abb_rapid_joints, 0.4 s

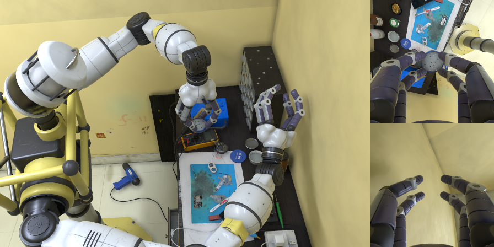R joints 85 28 -91 72 56 36 -30, 988 2 495, 41 80 43, -89 24 40, 51, tips 29 -38 235, 29 38 235, -29 38 235, -29 -38 234. L joints 108 20 -84 91 -71 101 -98, 644 57 368, -1 -2 -100, -99 -14 1, 35, tips 30 29 233, 29 -32 234, -29 -31 233, -29 33 234. Torso joints 581. Camera 437 -926 1488, 10 66 -75, 98 -21 -6
T_ROB_R: MoveAbsJ [84.5,28.3,-91.1,71.6,56.0,35.9,-29.6], vmax, fine, tool0;
T_ROB_R: g_MoveTo 51.3;
T_ROB_R: Set_thumb [29.5,-38.4,234.8];
T_ROB_R: Set_index [29.5,38.4,234.5];
T_ROB_R: Set_middle [-29.5,38.5,234.5];
T_ROB_R: Set_ring [-29.5,-38.4,234.5];
T_ROB_L: MoveAbsJ [108.4,19.9,-83.7,90.8,-71.2,100.9,-98.1], vmax, fine, tool0;
T_ROB_L: g_MoveTo 35.4;
T_ROB_L: Set_thumb [30.0,29.3,233.3];
T_ROB_L: Set_index [29.5,-31.6,233.8];
T_ROB_L: Set_middle [-29.5,-30.8,232.9];
T_ROB_L: Set_ring [-29.5,33.0,234.0];
Set_torso [580.8];

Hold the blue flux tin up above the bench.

T_ROB_R: MoveAbsJ [88.6,33.6,-100.4,71.0,46.4,54.4,-15.0], vmax, fine, tool0;
T_ROB_R: g_MoveTo 51.9;
T_ROB_R: Set_thumb [29.5,-39.3,234.6];
T_ROB_R: Set_index [29.5,38.6,234.6];
T_ROB_R: Set_middle [-29.5,38.7,234.6];
T_ROB_R: Set_ring [-29.5,-38.6,234.5];
T_ROB_L: MoveAbsJ [111.3,18.9,-84.0,88.4,-68.9,102.3,-100.4], vmax, fine, tool0;
T_ROB_L: g_MoveTo 20.2;
T_ROB_L: Set_thumb [29.6,23.9,231.6];
T_ROB_L: Set_index [29.5,-18.7,229.7];
T_ROB_L: Set_middle [-29.5,-20.3,229.4];
T_ROB_L: Set_ring [-29.5,18.1,229.1];
